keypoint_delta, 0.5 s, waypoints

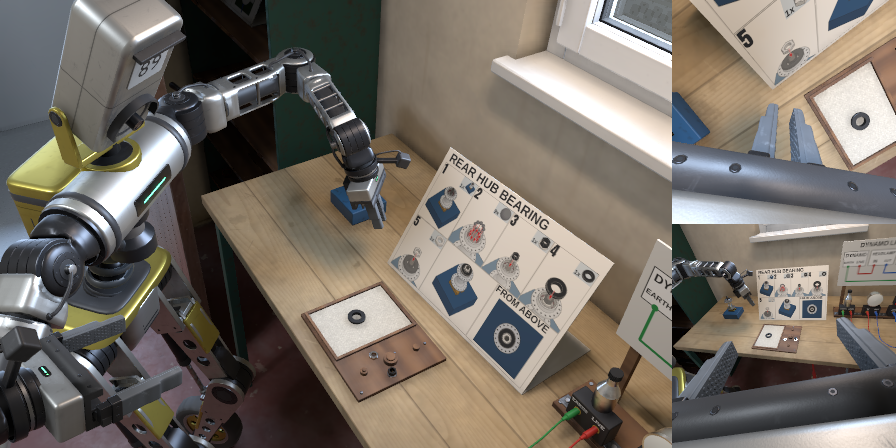R -222 578 452, 70 26 67, 71 -10 -70, 110. L 89 871 1028, 29 95 -6, -28 3 -96, 15. Base. Camera 1019, 0 65 76, 100 0 0

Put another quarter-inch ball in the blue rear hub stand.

R500500500500499500500500500 L552560335511494492512495492 B500500500
